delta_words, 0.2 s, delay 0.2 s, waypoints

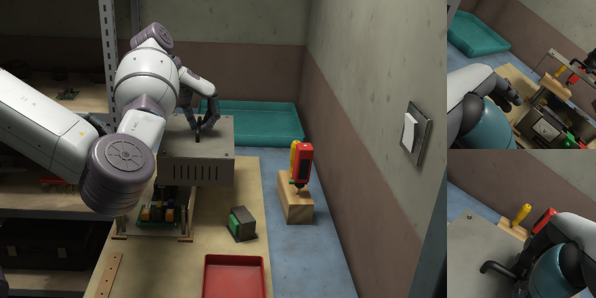R -55 494 1127, 0 100 0, 100 0 -2, 5, tips 21 47 153, 34 72 155, 9 73 154. L -394 613 1231, 56 39 -73, -80 0 -60, 105, tips 21 5 153, 30 -121 155, 6 -121 154. Base. Camera 1549, 1 45 89, 100 -3 0

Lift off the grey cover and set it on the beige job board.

R right 87 away 46 ccw 1 close 5t503528488i498486495m499487494 L left 1 tipaway 0t500500501m499500500 B500500500
